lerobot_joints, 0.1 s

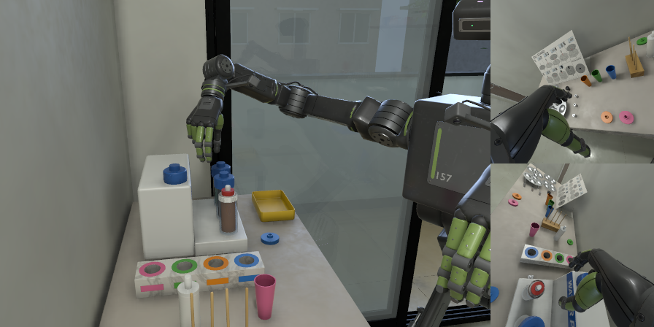R joints 136 88 -114 88 111 -81 -33, 415 -484 268, 0 0 -100, 81 58 0, 62, tips 14 8 125, 24 85 125, 6 85 126, -10 41 64, -21 39 58. L joints 98 47 -71 121 72 -97 69, 449 157 277, 0 0 -100, -100 0 0, 96, tips 15 12 123, 21 -106 124, 4 -106 125, -13 -107 122, -28 -104 102. Torso joints 398. Base. Camera 925 315 553, -58 -75 -32, -79 61 0
{"right_j1.pos": 136.3, "right_j2.pos": 87.7, "right_j3.pos": -114.0, "right_j4.pos": 88.0, "right_j5.pos": 111.4, "right_j6.pos": -81.3, "right_j7.pos": -33.0, "right_grip.pos": 65, "right_thumb_x.pos": 14.5, "right_thumb_y.pos": 7.8, "right_thumb_z.pos": 124.5, "right_index_x.pos": 24.1, "right_index_y.pos": 85.2, "right_index_z.pos": 125.4, "right_middle_x.pos": 6.4, "right_middle_y.pos": 84.8, "right_middle_z.pos": 125.6, "right_ring_x.pos": -10.2, "right_ring_y.pos": 40.7, "right_ring_z.pos": 63.6, "right_little_x.pos": -21.4, "right_little_y.pos": 39.4, "right_little_z.pos": 58.0, "left_j1.pos": 97.8, "left_j2.pos": 47.2, "left_j3.pos": -70.6, "left_j4.pos": 121.0, "left_j5.pos": 71.9, "left_j6.pos": -97.5, "left_j7.pos": 69.3, "left_grip.pos": 100, "left_thumb_x.pos": 15.1, "left_thumb_y.pos": 12.0, "left_thumb_z.pos": 123.1, "left_index_x.pos": 21.1, "left_index_y.pos": -105.7, "left_index_z.pos": 124.2, "left_middle_x.pos": 4.0, "left_middle_y.pos": -106.2, "left_middle_z.pos": 125.3, "left_ring_x.pos": -12.5, "left_ring_y.pos": -106.9, "left_ring_z.pos": 121.5, "left_little_x.pos": -28.1, "left_little_y.pos": -104.4, "left_little_z.pos": 102.2, "t1.pos": 398.5, "forward.pos": 0.0, "left.pos": 0.0, "turn_left.pos": 0.0}

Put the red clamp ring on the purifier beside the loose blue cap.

{"right_j1.pos": 135.6, "right_j2.pos": 95.8, "right_j3.pos": -112.7, "right_j4.pos": 99.3, "right_j5.pos": 105.8, "right_j6.pos": -80.1, "right_j7.pos": -25.2, "right_grip.pos": 65, "right_thumb_x.pos": 14.5, "right_thumb_y.pos": 7.7, "right_thumb_z.pos": 124.5, "right_index_x.pos": 24.1, "right_index_y.pos": 85.6, "right_index_z.pos": 125.5, "right_middle_x.pos": 6.7, "right_middle_y.pos": 84.9, "right_middle_z.pos": 125.6, "right_ring_x.pos": -10.2, "right_ring_y.pos": 40.7, "right_ring_z.pos": 65.1, "right_little_x.pos": -21.0, "right_little_y.pos": 39.5, "right_little_z.pos": 58.9, "left_j1.pos": 97.7, "left_j2.pos": 47.1, "left_j3.pos": -70.6, "left_j4.pos": 120.8, "left_j5.pos": 71.8, "left_j6.pos": -97.4, "left_j7.pos": 69.2, "left_grip.pos": 100, "left_thumb_x.pos": 15.1, "left_thumb_y.pos": 12.0, "left_thumb_z.pos": 123.1, "left_index_x.pos": 21.1, "left_index_y.pos": -105.7, "left_index_z.pos": 124.2, "left_middle_x.pos": 4.0, "left_middle_y.pos": -106.2, "left_middle_z.pos": 125.3, "left_ring_x.pos": -12.5, "left_ring_y.pos": -106.9, "left_ring_z.pos": 121.5, "left_little_x.pos": -28.1, "left_little_y.pos": -104.4, "left_little_z.pos": 102.2, "t1.pos": 398.5, "forward.pos": 0.0, "left.pos": 0.0, "turn_left.pos": 0.0}
